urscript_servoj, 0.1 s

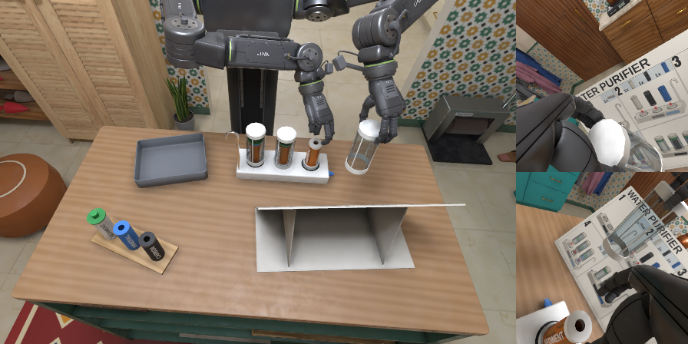R joints 94 -11 -97 90 57 -72 79, 424 226 183, 0 0 -100, 87 50 0, 60, tips 12 3 105, 20 76 105, 5 75 105, -8 34 55, -18 33 50. L joints 143 55 -138 111 79 -70 79, 532 315 307, 0 0 -100, -89 -46 0, 49, tips 13 -8 105, 20 -70 105, 5 -70 105, -8 -36 47, -18 -35 43. Torso joints 741. Base. Camera 1012 85 775, -59 -3 -80, -6 100 2
servoj([1.6414, -0.1878, -1.6950, 1.5695, 1.0015, -1.2539, 1.3746]) # right
rq_move(65) # right
set_thumb([0.012, 0.003, 0.105]) # right
set_index([0.020, 0.076, 0.105]) # right
set_middle([0.005, 0.075, 0.105]) # right
set_ring([-0.008, 0.034, 0.055]) # right
set_little([-0.018, 0.033, 0.050]) # right
servoj([2.4971, 0.9670, -2.4027, 1.9376, 1.3707, -1.2159, 1.3727]) # left
rq_move(99) # left
set_thumb([0.013, -0.008, 0.105]) # left
set_index([0.020, -0.070, 0.105]) # left
set_middle([0.005, -0.070, 0.105]) # left
set_ring([-0.008, -0.036, 0.047]) # left
set_little([-0.018, -0.035, 0.043]) # left
set_torso([0.741])
set_base([0.000, 0.000, 0.0000])

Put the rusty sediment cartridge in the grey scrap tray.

servoj([1.6380, -0.1884, -1.6980, 1.5671, 1.0005, -1.2525, 1.3736]) # right
rq_move(68) # right
set_thumb([0.012, 0.005, 0.105]) # right
set_index([0.020, 0.074, 0.105]) # right
set_middle([0.005, 0.073, 0.105]) # right
set_little([-0.018, 0.033, 0.049]) # right
rq_move(145) # left
set_thumb([0.015, -0.041, 0.097]) # left
set_index([0.019, -0.053, 0.103]) # left
set_middle([0.005, -0.053, 0.101]) # left
set_base([0.000, 0.000, 0.0003])
